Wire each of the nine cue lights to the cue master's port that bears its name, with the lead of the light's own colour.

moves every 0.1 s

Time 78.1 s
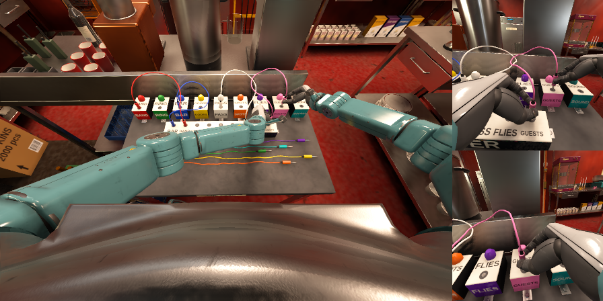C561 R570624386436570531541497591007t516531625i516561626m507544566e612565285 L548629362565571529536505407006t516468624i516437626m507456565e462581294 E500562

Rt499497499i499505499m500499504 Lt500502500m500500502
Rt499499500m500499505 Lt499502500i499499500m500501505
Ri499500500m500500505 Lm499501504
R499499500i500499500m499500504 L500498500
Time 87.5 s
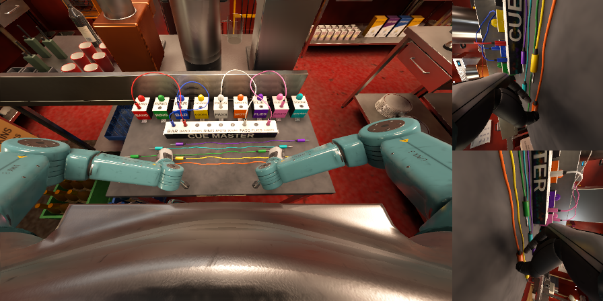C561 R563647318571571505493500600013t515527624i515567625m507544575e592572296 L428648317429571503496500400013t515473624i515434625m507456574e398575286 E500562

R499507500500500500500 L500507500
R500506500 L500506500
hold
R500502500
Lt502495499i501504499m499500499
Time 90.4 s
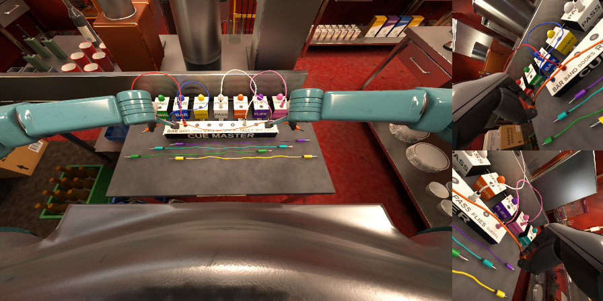C561 R562609341531595495516500599003t515534624i516558626m506544565e610548294 L434609339469595494519500402002t515466624i516440625m507455564e387554288 E500562

R497470527503508516500 L512470527504493485500
R495474525504507516500 L514474525504493484500
R494477524505507516500 L516476524505493484500m500501501
R492481524505507516500 L519480522506494483500
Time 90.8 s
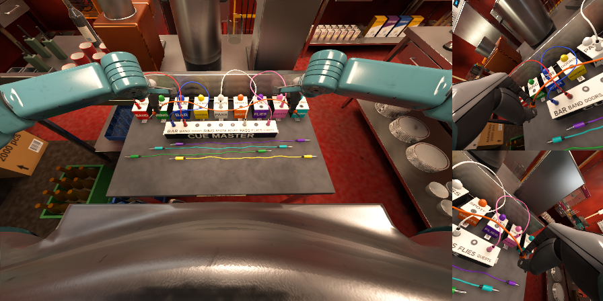C561 R559598352507600498527500596003t515534624i516558626m507544565e613545293 L441599350493600498530500405002t515465623i516440625m507456565e388551290 E500562

R490484523505506517500 L521484520506495483500t501496499i501504499
R487488522505505517500 L523488518506495484500t501494499i501505499
R485491522506505517500t501507498 L525491516506496484500t501496499i501504499e506503505
R482494523507504517500 L528495513506497483500t500495499i500506498m500499499e504505503
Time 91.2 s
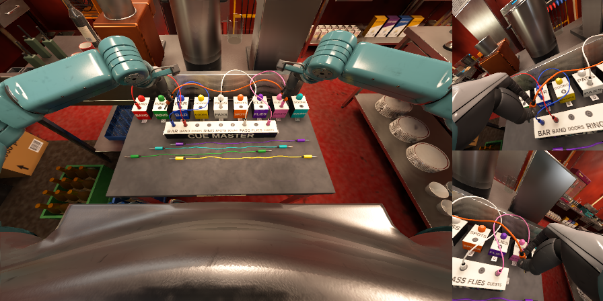C561 R553594361485599505534500594003t515534624i516558626m507544565e612545293 L451594357514599506536500407001t515465624i516440625m507456565e390552292 E500562

R480498523507503517500t501509498i501492498e496505503 L530498511507498483500t501494499i501507498
R478502523507503517500t501510498m500500499e493509504 L532502508507499483500t500493498i501508498m500499498
R477505523507503517500i502490497m500501498e491515504 L534505506507500483500t501491497i502508497
R475510521507502516500t501511497i502488496e489518505 L536509505507501483500t500492497i501507497
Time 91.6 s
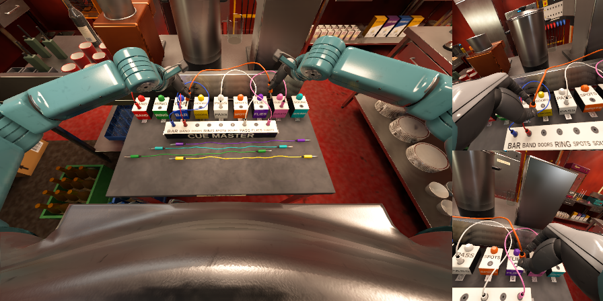C561 R542594373459590517539500592002t515535624i516559626m507545564e609549295 L468594362542589516537500407001t515465624i516441625m507455563e393557293 E500562

R475513520507502515500t501512496i502486495 L535514503507501484500t501494498i501506498
R476517518507502514500i502487495m500500499 L531520500506501486500t500495499i500505499
R479522515506501512500 L527526498505501488500i501506498
R482528511505501510500 L522534497504500490500i500505499
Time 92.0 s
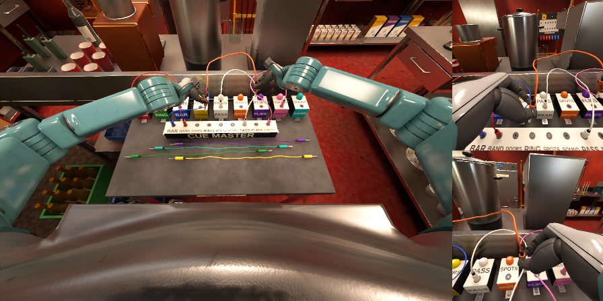C561 R531602380443578525540500591002t515535624i516558626m507545563e603558296 L482603362559578522536500407002t515465624i516441625m507455563e398568292 E500562

R485531509504501509500 L518539496504500491500t500497499i500503499m500500501
R488532506503500506500 L513539494503500493500e509524487
R491530503502500504500t502511497i502489497 L509537494502500496500m500501502
R494524502502500503500t501509497i501490497 L506529496501500497500t500495499i501505499
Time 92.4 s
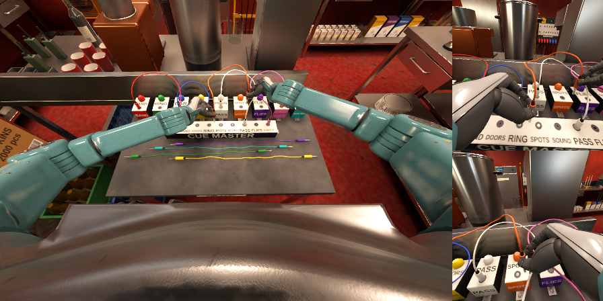C561 R526615383436572528541500591002t515535624i516558626m507545563e597568295 L487620360565572525536500407002t515465624i516440625m507456565e403579286 E500562

R497517501t501506498i501493498 L504521497
R499509501i501494498m500500501 L502510499
Rm500499502
Rt500506499i501493498
